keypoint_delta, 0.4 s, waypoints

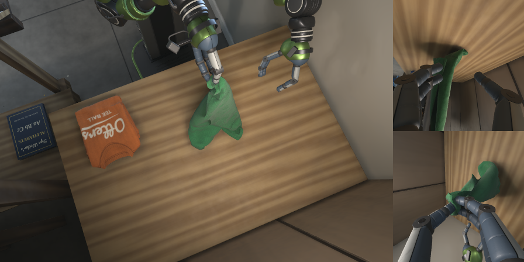R 41 604 260, 26 78 -57, -42 62 66, 0, tips 0 -11 145, 12 2 147, -12 4 146. L 247 785 328, -44 76 -48, 67 -8 -73, 59, tips 0 39 145, 12 -38 146, -12 -37 146. Base. Camera 973, 0 98 19, 100 0 0

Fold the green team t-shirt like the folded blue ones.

R499494496503496496504497496t500523488i500481490m500484492 L501502501501496495495497502t500500500i500500500m500500500 B500500500
